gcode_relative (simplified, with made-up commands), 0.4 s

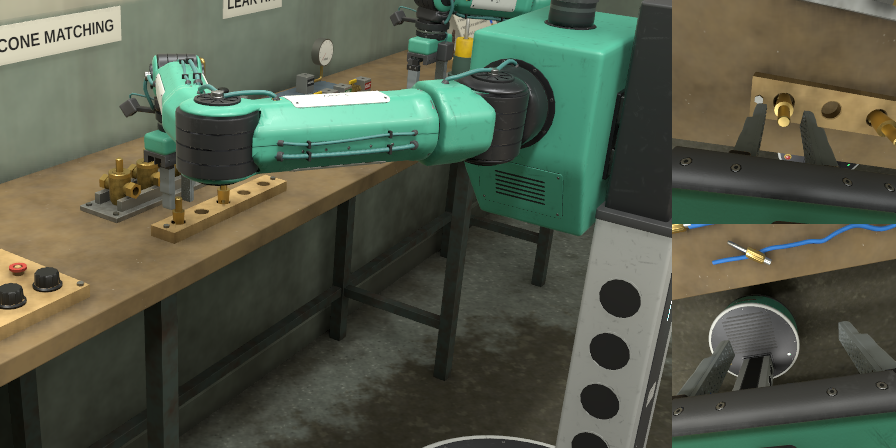R 424 -267 147, 0 0 -100, 0 -100 0, 110. L 564 348 64, 0 0 -100, 0 -100 0, 36. Base. Camera -413 1454 659, 47 -79 -40, -84 -54 6

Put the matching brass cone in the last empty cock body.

T2 G91 G1 X0.2 Y0.0 Z-6.4
